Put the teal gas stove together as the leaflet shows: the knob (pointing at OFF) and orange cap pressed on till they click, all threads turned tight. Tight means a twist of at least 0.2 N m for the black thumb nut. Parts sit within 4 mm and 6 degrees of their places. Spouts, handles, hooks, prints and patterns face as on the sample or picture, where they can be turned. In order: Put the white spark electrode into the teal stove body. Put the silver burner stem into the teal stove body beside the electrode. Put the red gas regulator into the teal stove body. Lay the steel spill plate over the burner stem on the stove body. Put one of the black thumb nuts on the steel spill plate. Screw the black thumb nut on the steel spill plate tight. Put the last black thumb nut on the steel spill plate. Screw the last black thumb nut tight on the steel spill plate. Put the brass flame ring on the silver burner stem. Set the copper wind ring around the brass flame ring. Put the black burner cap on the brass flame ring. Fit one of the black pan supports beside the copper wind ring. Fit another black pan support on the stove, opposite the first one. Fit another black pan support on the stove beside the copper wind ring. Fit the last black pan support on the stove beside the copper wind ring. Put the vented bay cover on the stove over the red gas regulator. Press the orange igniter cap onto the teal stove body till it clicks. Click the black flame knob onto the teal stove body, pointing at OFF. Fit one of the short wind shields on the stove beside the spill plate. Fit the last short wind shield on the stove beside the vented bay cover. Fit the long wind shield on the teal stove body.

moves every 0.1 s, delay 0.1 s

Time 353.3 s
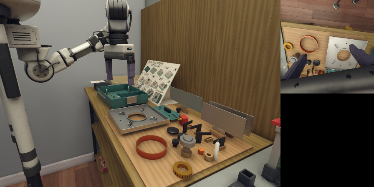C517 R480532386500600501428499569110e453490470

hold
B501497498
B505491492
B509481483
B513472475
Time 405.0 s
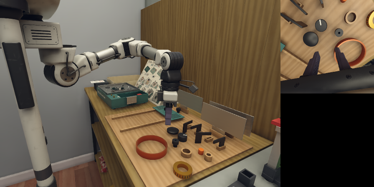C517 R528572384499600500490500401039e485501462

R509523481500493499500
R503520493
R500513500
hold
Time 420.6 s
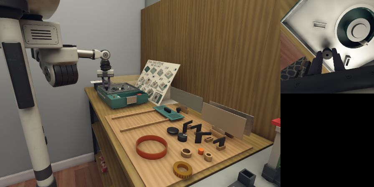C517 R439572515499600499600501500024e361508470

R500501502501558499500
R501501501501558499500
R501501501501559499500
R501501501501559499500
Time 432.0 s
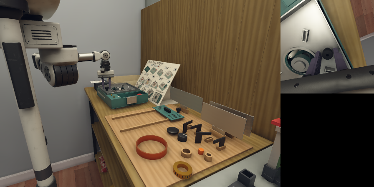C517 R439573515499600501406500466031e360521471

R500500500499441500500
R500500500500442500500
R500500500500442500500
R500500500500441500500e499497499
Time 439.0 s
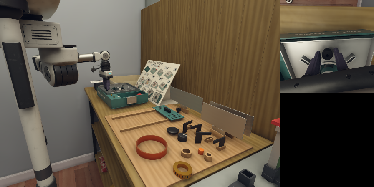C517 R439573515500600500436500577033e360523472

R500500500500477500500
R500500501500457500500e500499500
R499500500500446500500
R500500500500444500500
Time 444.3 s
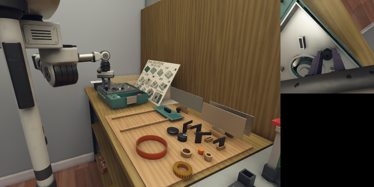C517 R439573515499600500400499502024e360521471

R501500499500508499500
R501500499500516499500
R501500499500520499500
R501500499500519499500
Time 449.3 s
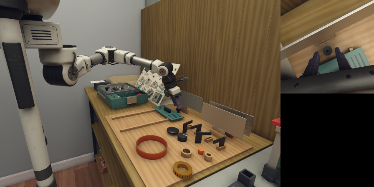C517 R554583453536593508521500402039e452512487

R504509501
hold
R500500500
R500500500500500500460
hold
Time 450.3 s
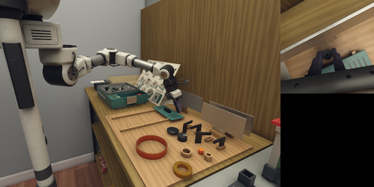C517 R555586453536593508521500402025e454515487

hold
R500492500
R498484502
R490477511500496500500
R481475521500491500500
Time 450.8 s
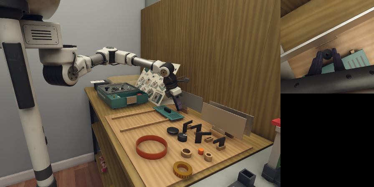C517 R555582454536593508521500402024e454513487

R471478533500485500500
R463484541500482500500
R459488546500480500500
R458489546500480500500
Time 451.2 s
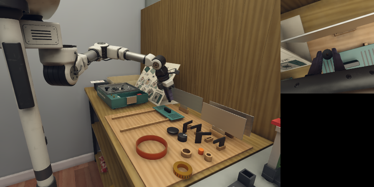C517 R542574467534593516542500409024e441507490

R459489546500480500500
R459489546500480500500
R458489546500479501500
R457490546500479501500
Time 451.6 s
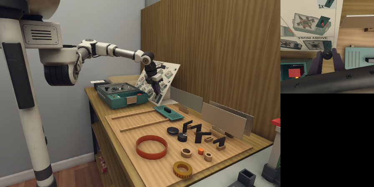C517 R525569486529593525566500425024e423502491

R458490546500480500500
R458489546500480500500
R458489546500480501500
R458489545500480501500
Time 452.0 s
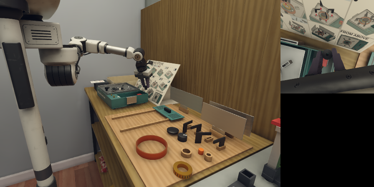C517 R508565505520593531584500446024e408499489

R458489545500480500500
R457489545501479500500
R457490545500479500500e478509497
R458492543500480501500e481513499
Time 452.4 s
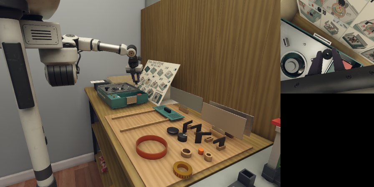C517 R491560523510593536596500473024e397496486

R465502537500484501500
R474512528501488501500
R486519515501493500500
R495518506
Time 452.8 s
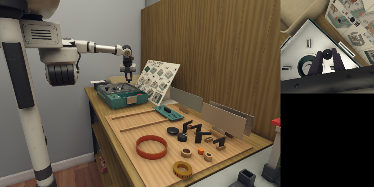C517 R478562537502593537600500494024e391501486

R500512500500500500500
hold
hold
hold
R500503500
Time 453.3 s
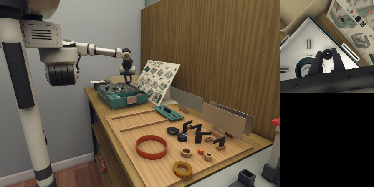C517 R477566538502593538600500495024e391503486

R500506500
R501508500
R501508500
R500508500
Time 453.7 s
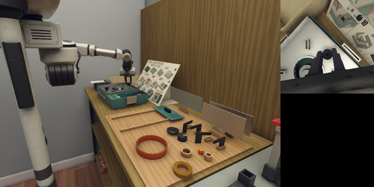C517 R477568538502593538600500495024e391504487

R500507500
R500505500
hold
hold
R500502499500500500512
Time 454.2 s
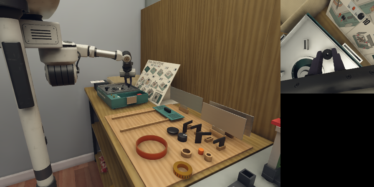C517 R477570538502593538600500495024e391505487

hold
hold
hold
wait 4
R500500501499496500500
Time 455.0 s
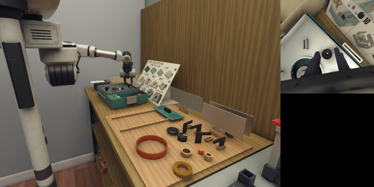C517 R477571537502593538600500495036e391505487

R499500500497489500500
R499500500496483500500
R498501499496481500500
R499501500496481500500
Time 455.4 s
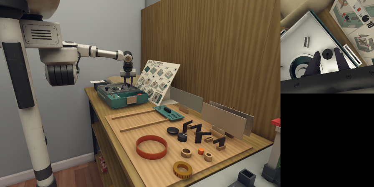C517 R477571537497594535600500508036e394505488

R498501500496481499500
R499500499496481499500
R499500499496481499500
R500500499496482498500
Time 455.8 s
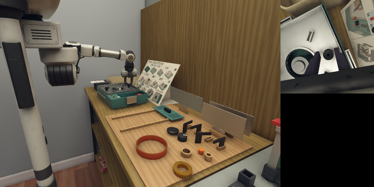C517 R476571537490596527594500534036e398505489

R499501499496482498500
R499500499496481498500
R500500499497481498500
R501500499497481497500
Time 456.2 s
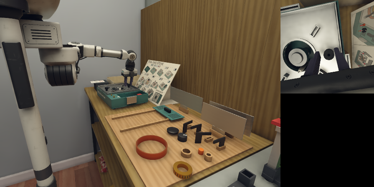C517 R476571537486597519582500558036e401506490

R500500500497481497500
R500500500497481497500
R500500500497482497500
R501500499497482497500
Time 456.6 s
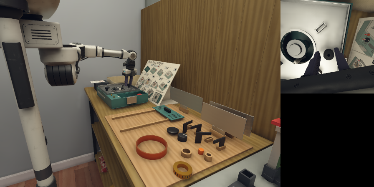C517 R476571537486598511563500578036e403507491

R501500499498481497500
R501501500498481496500
R500501500499481496500
R500500500499481496500
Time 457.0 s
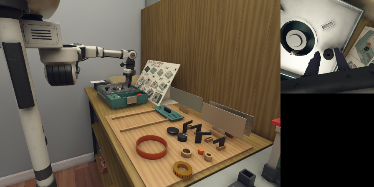C517 R477571536489599505541500591036e403509491

R501499500499482496500
R501500501499482496500
R501500501499481496500
R501500501500481496500
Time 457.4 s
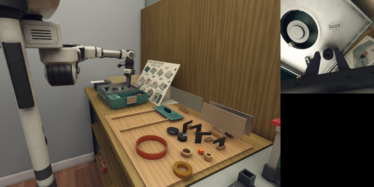C517 R477571537494600501516500599036e402509491

R501499501500481496500
R501500500500485496500
R501500500
hold
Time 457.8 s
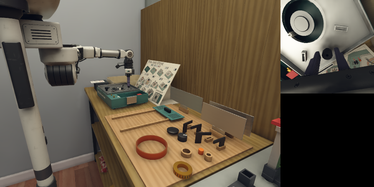C517 R477571537500600500490500599036e400510491

hold
R500499500
R500499500500500501464
hold
hold
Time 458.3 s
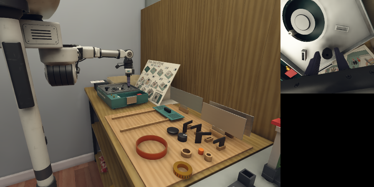C517 R477571537500600500488500599036e400509491

hold
hold
hold
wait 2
R500500500500523500500
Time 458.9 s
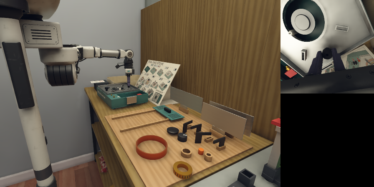C517 R477571537500600500488500599025e400509491

R500500500500546500500e499508501
R500500500500557500500
R500500500500558500500
R500500500500558500500
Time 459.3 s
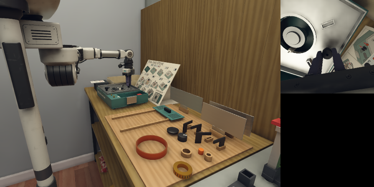C517 R477571537499600500547500588025e400512491

R500500500500558499500
R500500500500558499500
R500500500501558499500
R500500500501558499500
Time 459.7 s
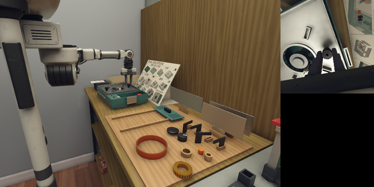C517 R477571537500600500596500526025e399514491

R500500500500558499500
R500500500500558499500
R500500500500558499500
R500500500500559499500e499508501
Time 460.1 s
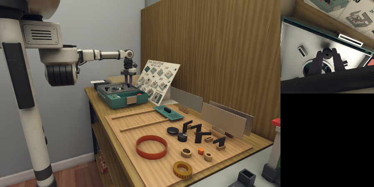C517 R477571537500600500585501448025e399515491

R500500500500559499500
R500500500500558499500
R500500500500558499500
R500500500500558499500
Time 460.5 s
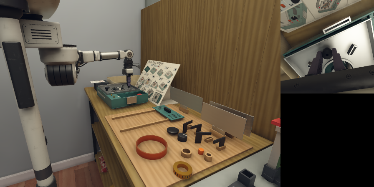C517 R477571537500600500520500402025e399517492

R500500500500558499500
R501500500500558500500
R501500500500558500500
R501500500500558500500
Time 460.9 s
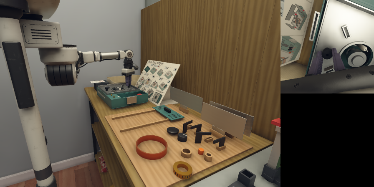C517 R477571537500600500443500418025e399519492

R501500500500558500500
R501500500500559500500e502507501
R501500500500559500500
R501500500500558499500
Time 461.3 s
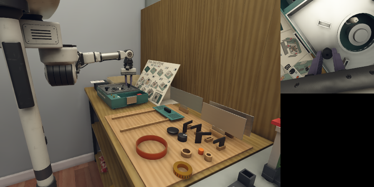C517 R477571537500600500401500486025e399520492

R501500500500558499500
R501500500500558500500
R501500499500554500500
R500500499500536499500
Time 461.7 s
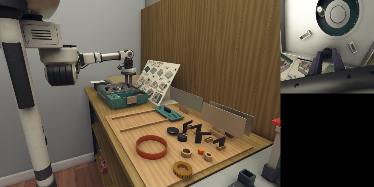C517 R477571537499600500421499562025e400521492

hold
R500500500
hold
R500500500500500500510
R500500500500500500507
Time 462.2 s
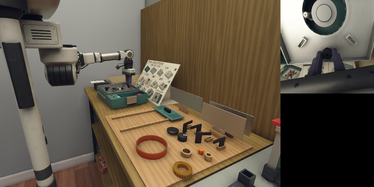C517 R477571537499600500437500578025e400521492

hold
hold
R500500500500496500500
R500500500500478500500
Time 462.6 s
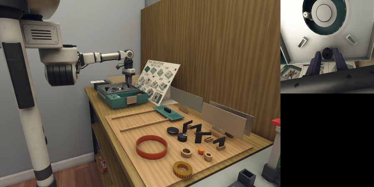C517 R477571537499600500437500577032e400521492

R500500500500459500500
R500500500500448500500
R500500500500446500500
R500500500500445500500
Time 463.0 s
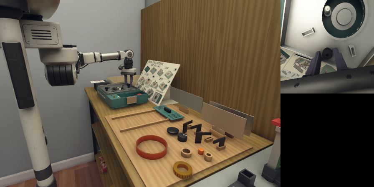C517 R477571537500600500405500531032e400520492

R500500500499445500500
R500500500499445500500
R500500500500445500500
R500500500500445500500e499501500
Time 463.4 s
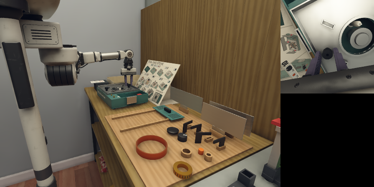C517 R478571537500600499410500456032e400519492

R500500500500445500500
R500500500500445500500
R500500500500445500500
R500500500500445500500
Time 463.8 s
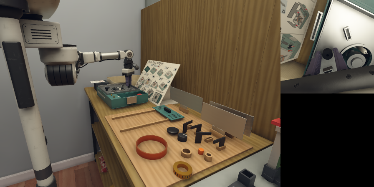C517 R478571537500600500466500406032e399519492

R500500500500445500500
R500500500500446500500
R500500500499446500500
R500500500499445500500
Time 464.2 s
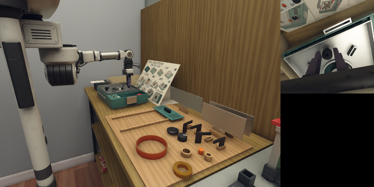C517 R478571537500600500541500409032e399518492

R500500500500445500500
R500500500500445500500
R500500500500445500500
R500500500500445500500
